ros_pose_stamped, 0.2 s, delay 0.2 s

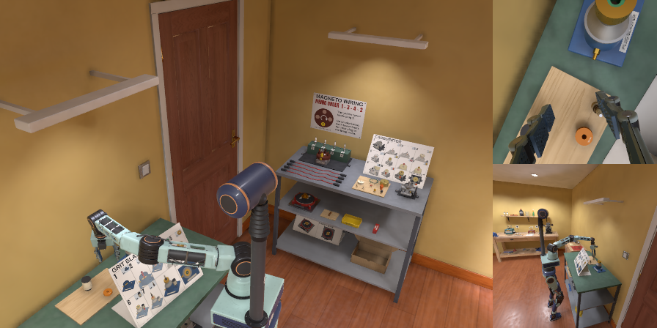R 724 0 979, 12 -19 -97, -87 -50 -1, 66. Base. Camera -415 1130 2307, 32 -82 -48, -93 -37 1
pose: {position: {x: 0.7244, y: 0.0001, z: 0.9790}, orientation: {x: 0.860, y: -0.498, z: 0.101, w: 0.051}}
gripper: {position: 0.0661}
base: {forward: 0.0000, left: 0.0000, turn_left: 0.000}

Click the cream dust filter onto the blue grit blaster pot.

pose: {position: {x: 0.7390, y: 0.0289, z: 0.9692}, orientation: {x: 0.923, y: -0.359, z: 0.132, w: 0.045}}
base: {forward: 0.0001, left: -0.0001, turn_left: 0.000}
